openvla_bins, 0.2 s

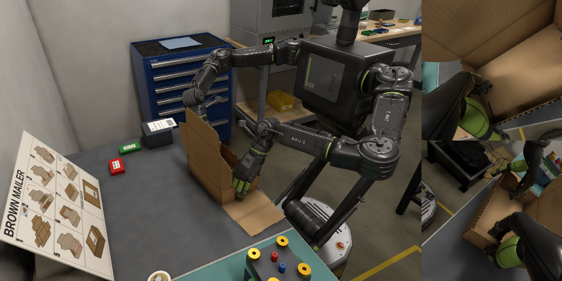R -6 46 1082, -4 76 65, 51 57 -64, 4, tips 15 40 123, 23 59 125, 6 59 124, -10 43 58, -21 41 52. L 121 147 953, 19 69 70, 77 -54 33, 88, tips 14 8 123, 21 -98 126, 6 -92 125, -15 -94 121, -27 -94 107. Base. Camera 687, -3 -83 -56

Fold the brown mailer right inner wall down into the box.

129 132 132 128 128 128 1 128 123 131 129 131 129 128 131 129 128 128 128 128 128 128 128 128 128 128 128 128 233 128 128 128 128 128 128 128 128 128 128 128 128 128 128 128 128 128 128
